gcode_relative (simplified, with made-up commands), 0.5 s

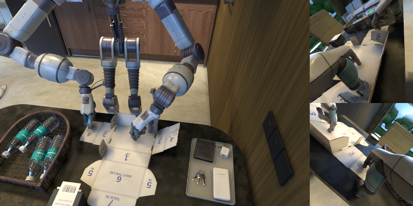R 513 -59 5, 14 1 -99, 98 12 14, 31, tips 24 23 135, 24 94 138, 8 54 93. L 584 226 23, -1 0 -100, -60 80 0, 46, tips 21 -12 154, 21 -102 154, 8 -54 91. Base. Camera 1261 336 910, -72 -5 -70, -7 100 0

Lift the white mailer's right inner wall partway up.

T1 G91 G1 X19.3 Y-2.6 Z5.9 A0.3 B-1.2 C0.5 S31.8
T1 M100 (thumb) -1.2 -0.6 0.3
T2 G91 G1 X0.0 Y0.0 Z0.0 A0.0 B0.0 C0.0 S47.0
